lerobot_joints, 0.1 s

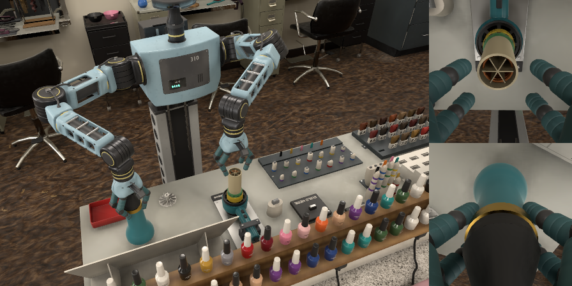R joints 99 66 -106 98 -87 82 -77, 480 -345 154, 0 1 -100, 32 -95 -1, 36, tips 19 -25 130, 19 27 131, -19 26 131, -19 -25 130. L joints 112 4 -117 71 -60 75 -38, 513 -10 209, 0 0 -100, -10 -100 0, 52, tips 19 34 131, 19 -34 131, -19 -34 131, -19 34 131. Torso joints 696. Base. Camera 1233 -399 929, -72 33 -61, 44 90 -4
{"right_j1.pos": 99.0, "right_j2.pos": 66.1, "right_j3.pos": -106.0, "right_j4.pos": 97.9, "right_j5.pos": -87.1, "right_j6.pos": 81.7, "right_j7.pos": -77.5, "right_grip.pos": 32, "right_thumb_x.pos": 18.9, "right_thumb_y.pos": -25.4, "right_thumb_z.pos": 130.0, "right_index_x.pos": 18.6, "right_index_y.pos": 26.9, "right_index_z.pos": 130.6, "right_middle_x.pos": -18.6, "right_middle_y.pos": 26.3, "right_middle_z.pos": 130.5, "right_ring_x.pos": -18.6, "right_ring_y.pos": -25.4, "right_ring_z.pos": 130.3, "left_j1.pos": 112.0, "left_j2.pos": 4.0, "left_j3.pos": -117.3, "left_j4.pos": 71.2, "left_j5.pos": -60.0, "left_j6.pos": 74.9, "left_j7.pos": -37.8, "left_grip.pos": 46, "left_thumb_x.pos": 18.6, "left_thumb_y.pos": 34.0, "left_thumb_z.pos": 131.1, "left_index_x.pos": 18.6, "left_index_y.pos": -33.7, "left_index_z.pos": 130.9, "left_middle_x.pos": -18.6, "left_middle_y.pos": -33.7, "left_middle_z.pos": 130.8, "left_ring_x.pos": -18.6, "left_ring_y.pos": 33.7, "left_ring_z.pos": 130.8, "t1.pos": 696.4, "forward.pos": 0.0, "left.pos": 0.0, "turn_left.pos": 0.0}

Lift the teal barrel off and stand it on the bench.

{"right_j1.pos": 96.4, "right_j2.pos": 66.1, "right_j3.pos": -107.2, "right_j4.pos": 97.1, "right_j5.pos": -88.8, "right_j6.pos": 78.5, "right_j7.pos": -74.7, "right_grip.pos": 19, "right_thumb_x.pos": 17.9, "right_thumb_y.pos": 2.3, "right_thumb_z.pos": 118.1, "right_index_x.pos": 19.6, "right_index_y.pos": -16.1, "right_index_z.pos": 106.6, "right_middle_x.pos": -17.6, "right_middle_y.pos": -15.7, "right_middle_z.pos": 107.5, "right_ring_x.pos": -17.6, "right_ring_y.pos": 15.6, "right_ring_z.pos": 108.3, "left_j1.pos": 112.1, "left_j2.pos": 4.1, "left_j3.pos": -117.3, "left_j4.pos": 71.3, "left_j5.pos": -60.1, "left_j6.pos": 74.9, "left_j7.pos": -37.8, "left_grip.pos": 46, "left_thumb_x.pos": 18.6, "left_thumb_y.pos": 33.9, "left_thumb_z.pos": 131.4, "left_index_x.pos": 18.6, "left_index_y.pos": -34.0, "left_index_z.pos": 131.2, "left_middle_x.pos": -18.6, "left_middle_y.pos": -34.0, "left_middle_z.pos": 131.2, "left_ring_x.pos": -18.6, "left_ring_y.pos": 34.0, "left_ring_z.pos": 131.2, "t1.pos": 696.4, "forward.pos": 0.0, "left.pos": -0.2, "turn_left.pos": 0.0}
